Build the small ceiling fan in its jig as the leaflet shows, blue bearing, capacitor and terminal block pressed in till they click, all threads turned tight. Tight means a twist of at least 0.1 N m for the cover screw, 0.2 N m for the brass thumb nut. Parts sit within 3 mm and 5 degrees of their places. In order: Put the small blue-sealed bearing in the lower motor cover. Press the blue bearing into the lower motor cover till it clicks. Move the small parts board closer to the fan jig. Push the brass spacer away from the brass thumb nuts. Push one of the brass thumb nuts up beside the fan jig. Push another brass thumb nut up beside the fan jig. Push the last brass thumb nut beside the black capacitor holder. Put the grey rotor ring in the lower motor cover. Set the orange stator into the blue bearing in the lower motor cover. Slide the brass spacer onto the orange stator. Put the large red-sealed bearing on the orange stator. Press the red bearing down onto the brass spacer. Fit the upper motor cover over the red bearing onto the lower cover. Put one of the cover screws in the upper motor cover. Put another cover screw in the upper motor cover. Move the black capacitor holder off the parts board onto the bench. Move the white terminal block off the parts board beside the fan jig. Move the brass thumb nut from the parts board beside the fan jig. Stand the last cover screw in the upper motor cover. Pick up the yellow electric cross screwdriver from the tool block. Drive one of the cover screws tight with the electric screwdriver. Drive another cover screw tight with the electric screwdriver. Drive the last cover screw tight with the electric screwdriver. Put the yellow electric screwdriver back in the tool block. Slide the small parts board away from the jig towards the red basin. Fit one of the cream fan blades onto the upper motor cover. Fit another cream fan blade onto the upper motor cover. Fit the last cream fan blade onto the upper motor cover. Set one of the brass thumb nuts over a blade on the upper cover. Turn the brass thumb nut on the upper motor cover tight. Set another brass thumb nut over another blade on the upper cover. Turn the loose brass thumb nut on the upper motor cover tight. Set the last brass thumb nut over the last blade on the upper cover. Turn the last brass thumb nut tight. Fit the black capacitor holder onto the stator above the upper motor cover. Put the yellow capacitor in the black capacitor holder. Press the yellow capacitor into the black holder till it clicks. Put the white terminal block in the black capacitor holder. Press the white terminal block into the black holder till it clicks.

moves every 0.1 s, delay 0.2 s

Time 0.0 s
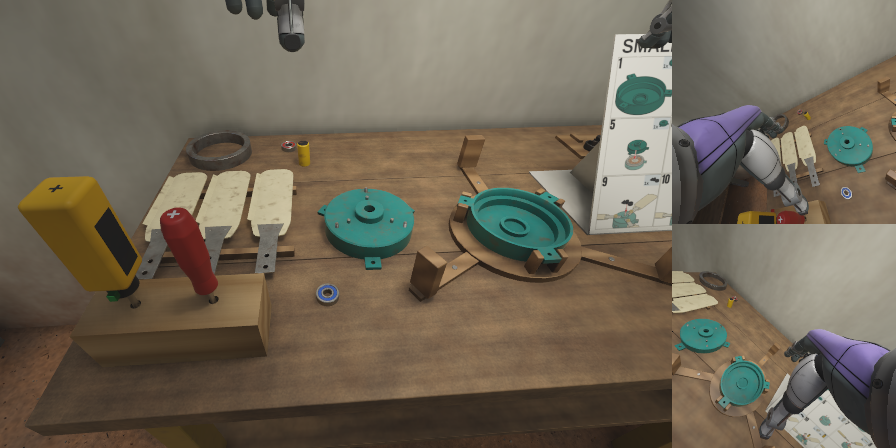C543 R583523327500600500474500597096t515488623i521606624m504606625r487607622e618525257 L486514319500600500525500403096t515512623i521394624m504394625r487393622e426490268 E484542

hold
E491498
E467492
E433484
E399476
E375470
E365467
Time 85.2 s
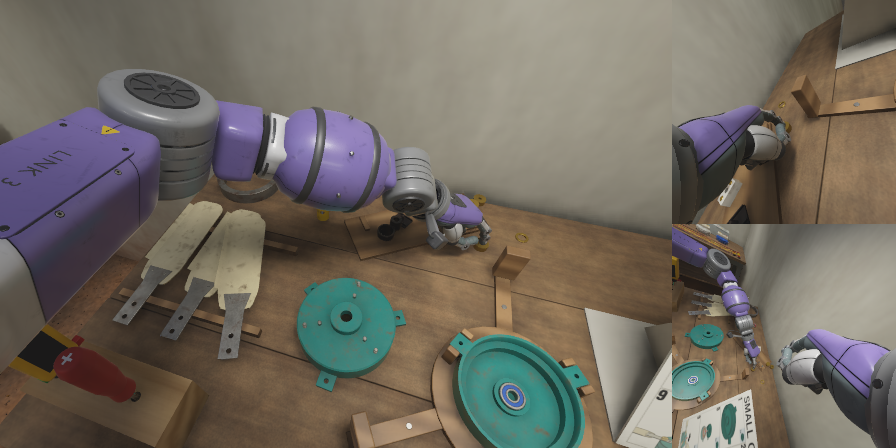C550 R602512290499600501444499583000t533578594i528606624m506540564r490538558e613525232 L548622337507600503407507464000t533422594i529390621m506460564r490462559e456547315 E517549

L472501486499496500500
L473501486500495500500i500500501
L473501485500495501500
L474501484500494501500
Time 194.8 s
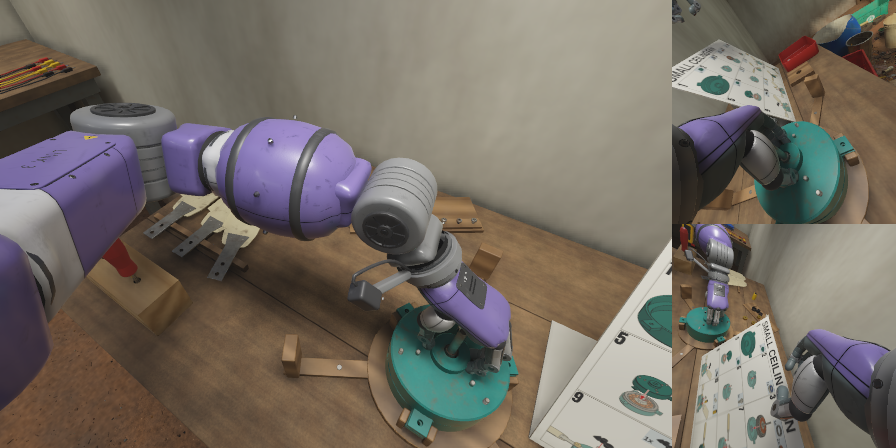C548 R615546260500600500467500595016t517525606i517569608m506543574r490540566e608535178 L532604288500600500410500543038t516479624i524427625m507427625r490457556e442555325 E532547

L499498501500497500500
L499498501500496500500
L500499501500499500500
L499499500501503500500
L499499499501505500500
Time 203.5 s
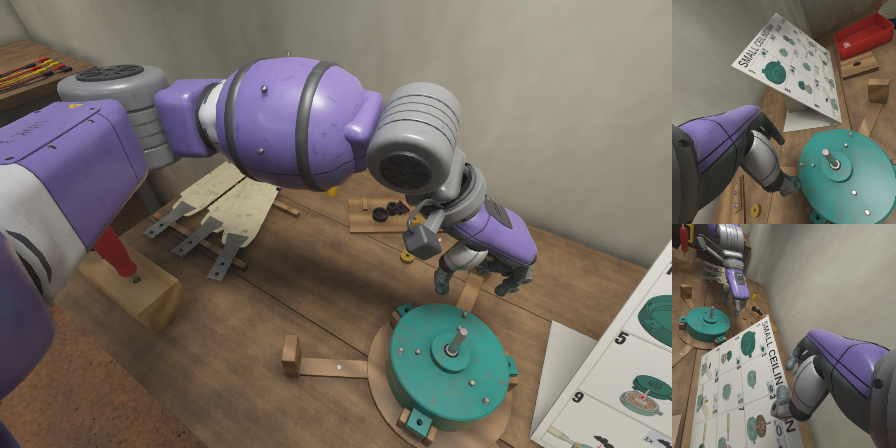C548 R615546260500600500468500595016t517525606i517569608m506544574r490540566e608535178 L540590303500600500400500501034t515487624i515420625m506457575r490460566e444547327 E532547

L520506544501465499500t500491500i500505500e526502500
L521506544501465499500t500492500i500505500e529503499
L521506544501465500500t501494498i501509498m500500499r500500499
L521506544501465500500t500499500i500502500r500501500
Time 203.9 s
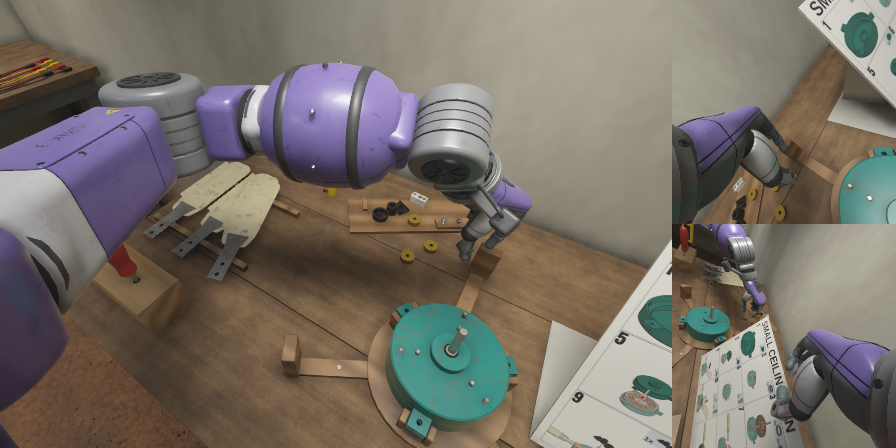C548 R615546260500600500468500595016t517525606i517569608m506544574r490540566e608535178 L549592322501600500412501452016t515476625i515433625m506457575r490460566e453548327 E532547

L521506543501465500500t500496499i500503499r500500499
L521507543501465500500t501485496i502513496m500500498r500500498
L520506542501467500500t500501500i500499500m500500501r500499500
L519506539501469500500t501493498i501507498m500500499r500500499e547496483
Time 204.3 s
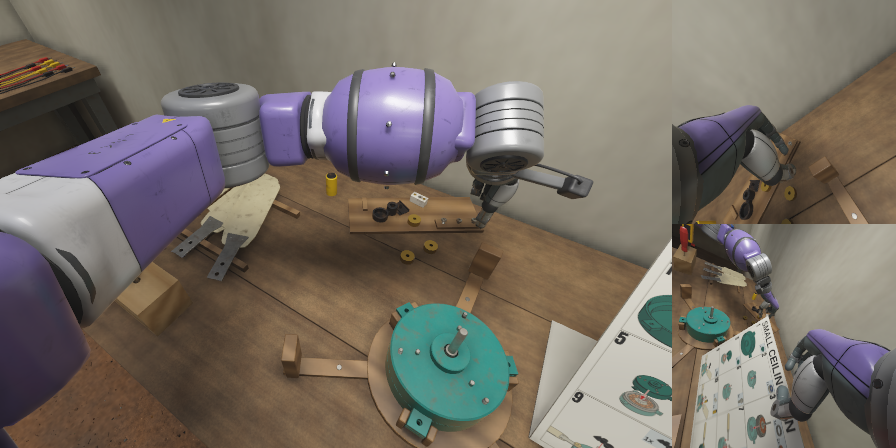C548 R615546260500600500468500595016t517525606i517569608m506543574r490540566e608535178 L558595340500600500447500415009t515471624i516437625m506457574r490460566e469550325 E532547

L515512532502474500500t499508503i498491503m500500501r500500501e543496482
L511522523502481500500t499505502
L507529515501488500500
L504527507501494500500r500500501
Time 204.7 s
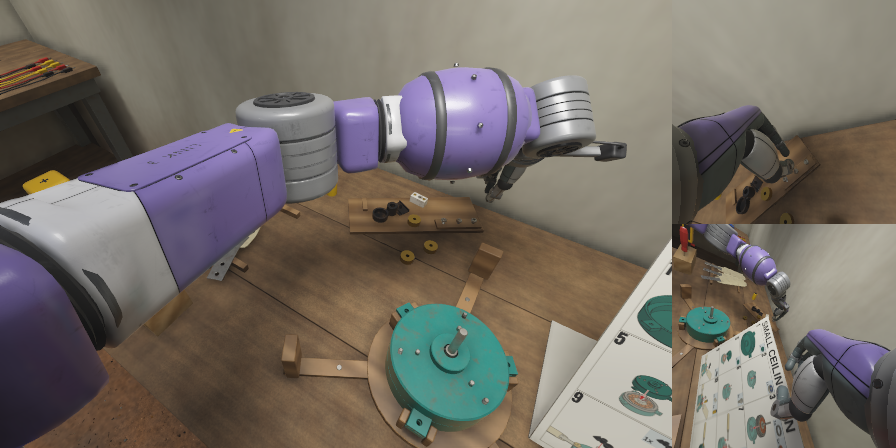C548 R615546260500600500468500595016t517525606i517569608m506543574r490540566e608535178 L566598356500600501487501401000t516464623i517443624m506457573r490460565e487550318 E532547

L501518502
L500509500
hold
hold
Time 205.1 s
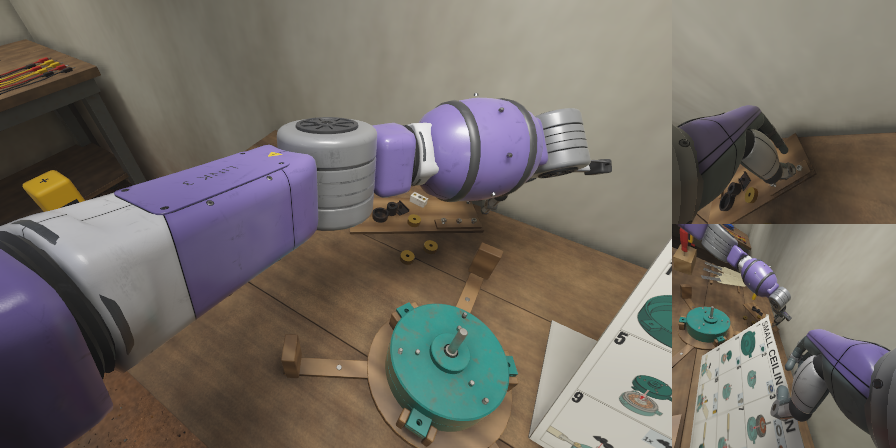C548 R615546260500600500467500595016t517525606i517569608m506544574r490540566e608535178 L568609360500600502499502400009t515470625i515437626m506457574r490460566e495553312 E532547

hold
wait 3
L500509500500500499500
L500519500
L499523500
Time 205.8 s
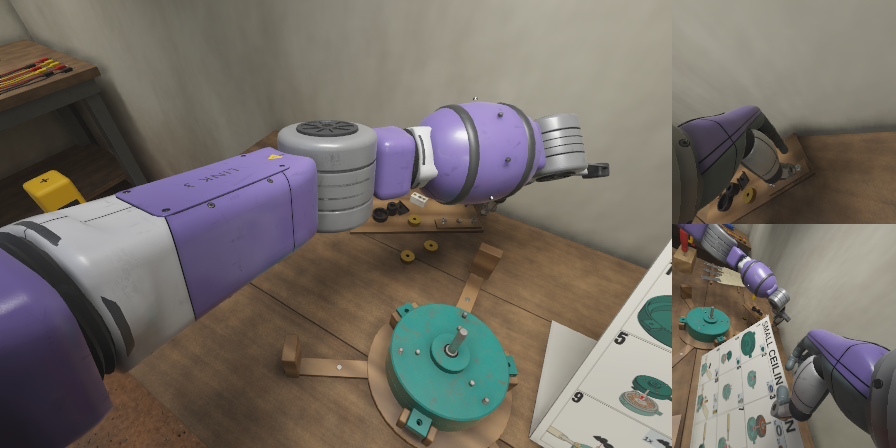C548 R615546260500600500467500595016t517525606i517569608m506544574r490540566e608535178 L568609360500600502499502400009t515470625i515437626m506457574r490460566e495553312 E532547

L500519500
L500511500
hold
L500501500
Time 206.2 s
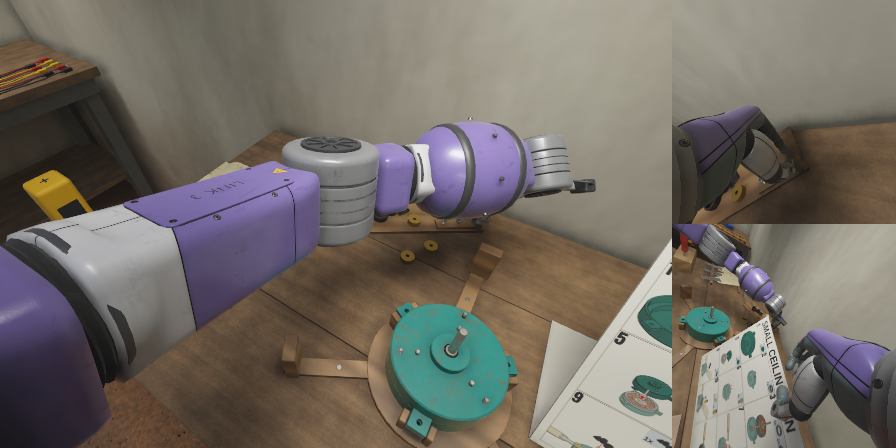C548 R615546260500600500468500595016t517525606i517569608m506544574r490540566e608535178 L567617360501600502499502400009t515470625i515437626m506457574r490460566e496557310 E532547

hold
L500500500
hold
hold
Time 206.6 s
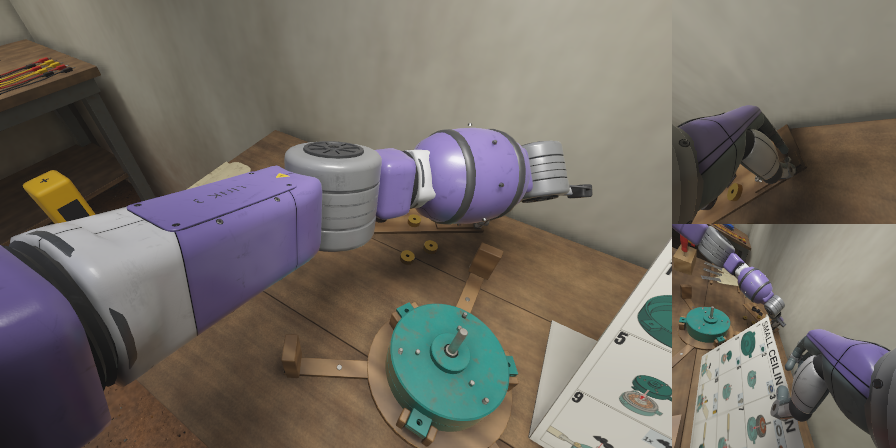C548 R615546260500600500467500595016t517525606i517569608m506544574r490540566e608535178 L568618360501600502499502400009t515470625i515437626m506457574r490460566e496558310 E532547

L499502500499499500500
L499503500t500496500i500504500
L499503500t500493500i500506500
L500501500i501506500
Lt500494500i501506500
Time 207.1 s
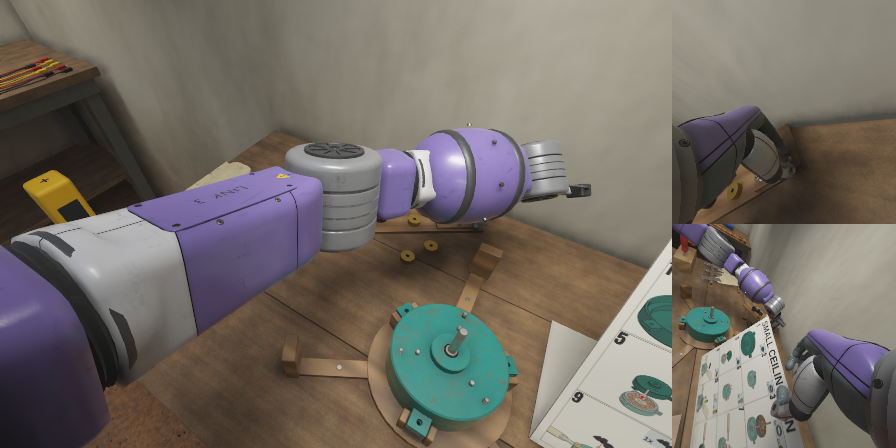C548 R615546260500600500467500595016t517525606i517569608m506544574r490540566e608535178 L567619360501600501500501400008t515470625i515437626m506457574r490460566e496558310 E532547

Lt500499500
Lt501495498i501506498r500500499
Lt501492497i501508497m500500497r500500497
Lt501491497
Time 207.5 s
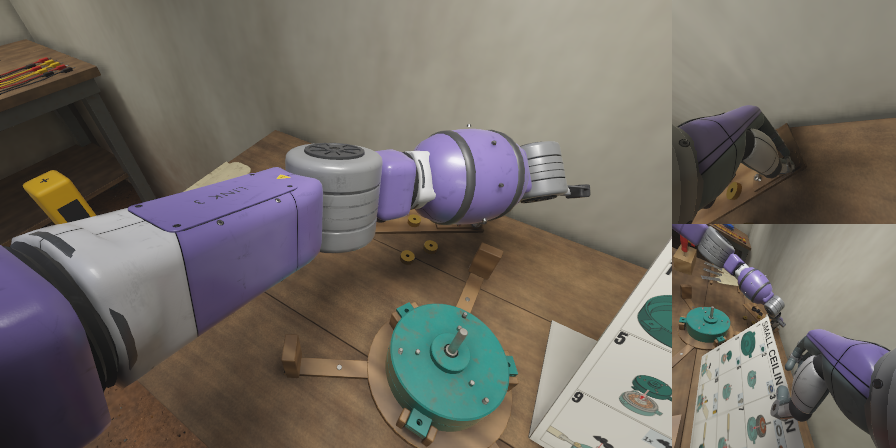C548 R615546260500600500467500595016t517525606i517569608m506544574r490540566e608535178 L567619360501600501500501400000t515465625i516442627m506457574r490460566e496558310 E532547

Lt501490497i501508497m500500497r500500497
Lt501491498m500500497r500500497
Lm500500497
Lm500500497r500500497
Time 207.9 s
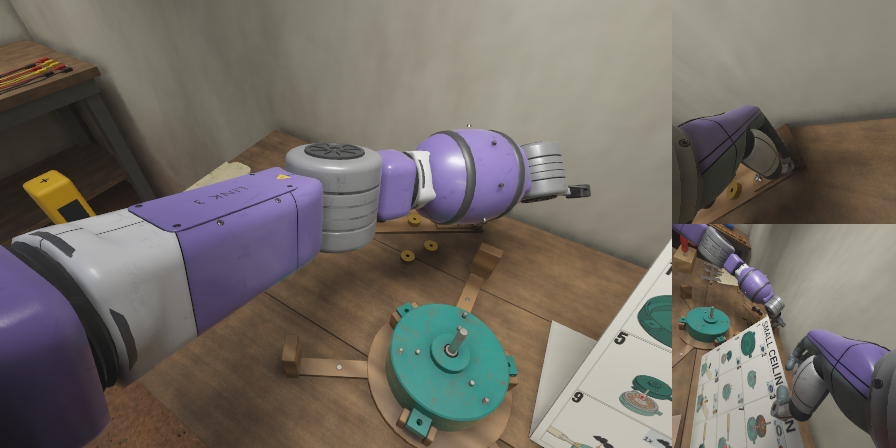C548 R615546260500600500467500595016t517525606i517569608m506544574r490540566e608535178 L567619360501600501500501400000t515464624i516444626m506457571r490460563e496558310 E532547

hold
L500500500m500500497r500499498
L500496500t501492497i501507498
L500490500t501492498m500499498r500499499
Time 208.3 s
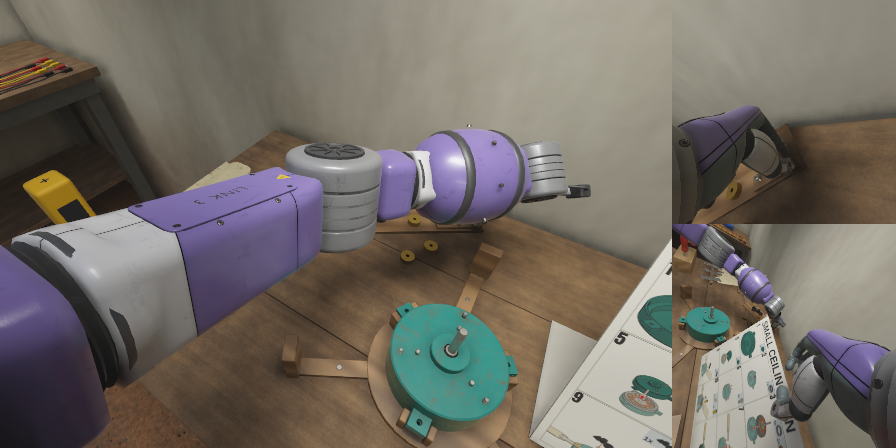C548 R615546260500600500467500595016t517525606i517569608m506544574r490540566e608535178 L567619360501600501500501400000t515464625i516444626m506456568r490460559e496558310 E532547

L500479500t501493498i501506498m500499500
L499470500m500500501e495484510
L499457499t500498499r500500501
L499451495t499498501i500501501m500501508r500501508
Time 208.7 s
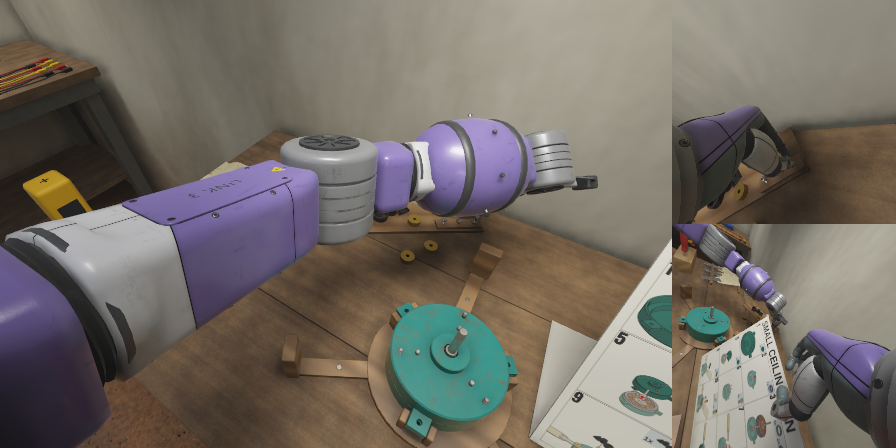C548 R615546260500600500467500595016t517525606i517569608m506544574r490540566e608535178 L567613360501600501500501400000t516460624i517448625m506456566r490458558e495557311 E532547

L497454482
L495460467499501500500t500497500i500502500m500500506
L492476455t501495498i501505498m500500501r500500501
L491486450500501501500t501495498i501506498m500500498r500500497e489498506
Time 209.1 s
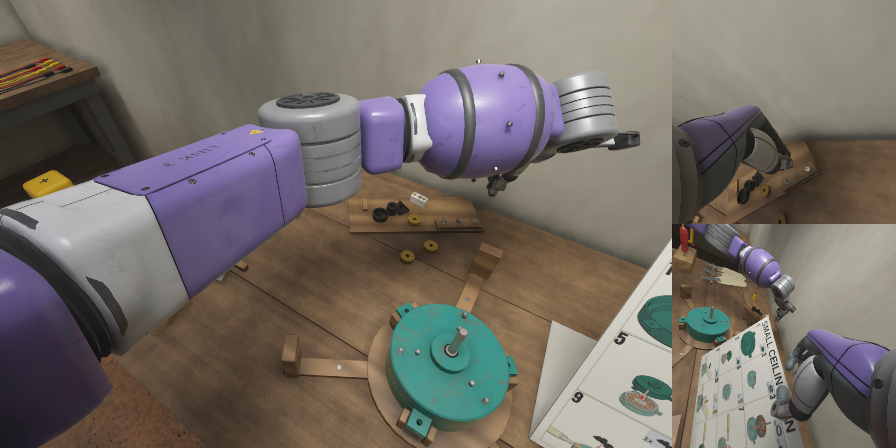C548 R615546260500600500467500595016t517525606i517569608m506544574r490540566e608535178 L566594355501600501499501400000t515460625i516447626m506457573r490459565e491548316 E532547

L494495465m500500497e495501502
L498499487m500500497r500500497e499500500
Lm500500497r500499498
L500501500499500500500r500499498
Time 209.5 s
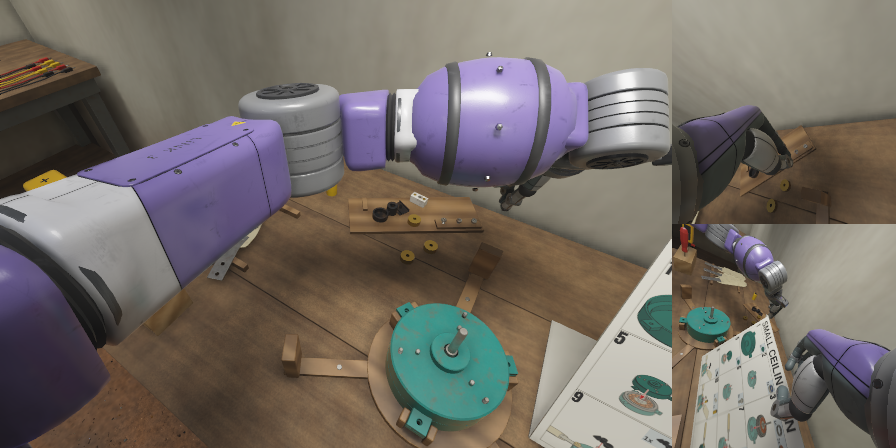C548 R615546260500600500468500595016t517525606i517569608m506544574r490540566e608535178 L563589339501600502498502400000t515459624i517448625m506457571r490459563e487548319 E532547

Li501504499
Lr500500499
hold
L501505504t500499499i500502499
L502512510t500505500i499495500m500500503r500501503
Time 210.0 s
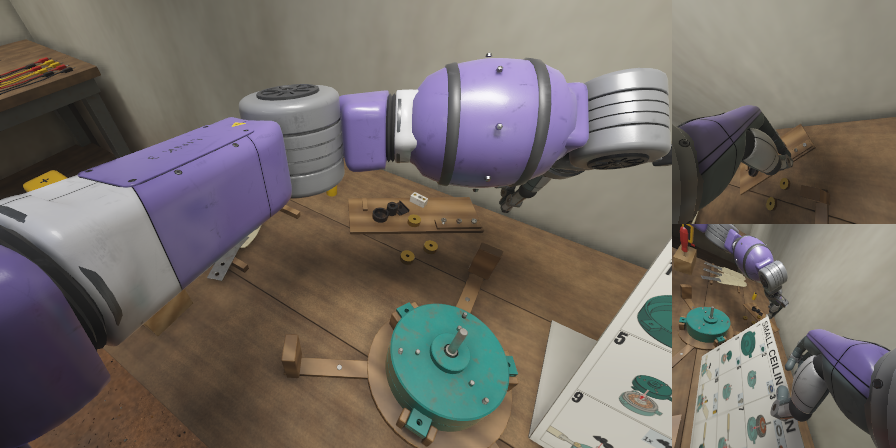C548 R615546260500600500467500595016t517525606i517569608m506543574r490540566e608535178 L563589339501600501498501400000t515459624i517448626m506457569r490458561e487548319 E532547

L503521519t500511500i499488500m500500505r500501505
L505529526t500512500i499487500r500501505
L506536531501499500500t500508500i499491500
L506537533i499496500
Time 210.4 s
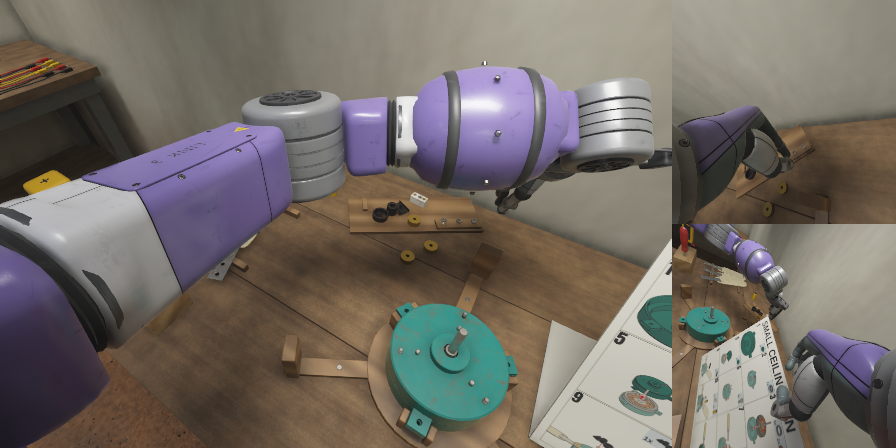C548 R615546260500600500468500595016t517525606i517569608m506544574r490540566e608535178 L564593343501600501498501400000t515464624i516443626m506457572r490460563e487549318 E532547

L505534529
L504528523
L503522514
L502517507
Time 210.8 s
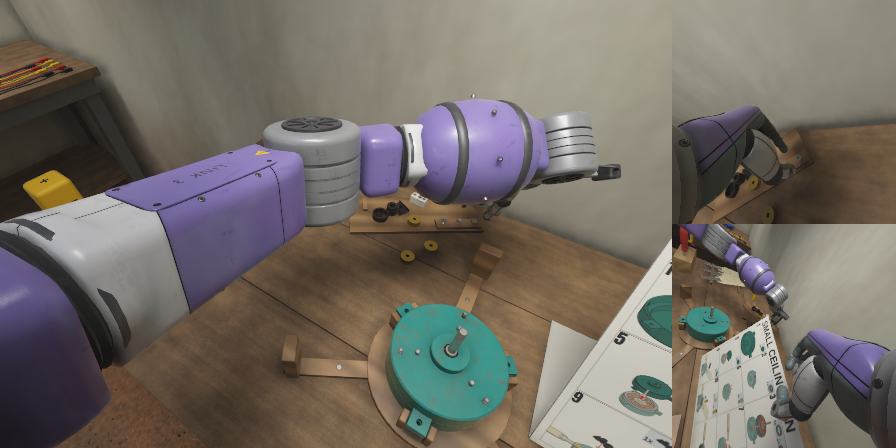C548 R615546260500600500468500595016t517525606i517569608m506544574r490540566e608535178 L567608356500600501499501400011t515471624i515435626m506457574r490460566e492554314 E532547

L500515503
L500514500
L500509500
hold
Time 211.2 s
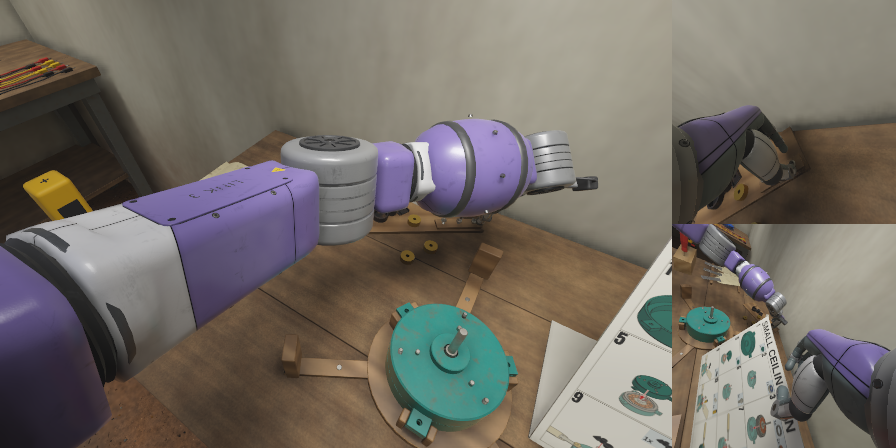C548 R615546260500600500467500595016t517525606i517569608m506544574r490540566e608535178 L567616360500600501499501400011t515472624i515435626m506457574r490460566e495557311 E532547

L500501500
hold
hold
hold
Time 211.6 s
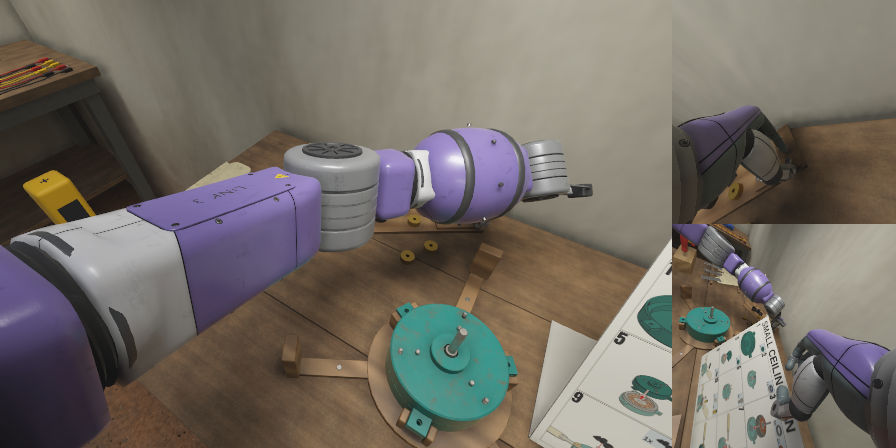C548 R615546260500600500467500595016t517525606i517569608m506544574r490540566e608535178 L567618360500600502499502400011t515472624i515435626m506457574r490460566e496558310 E532547

hold
L499501501t500497500i500503500
L498503501t500496499i500503499r500500499
Lt500498500i500502500r500500499
Lt500498500i500502500
Lt501495499i501506499m500500498r500500498
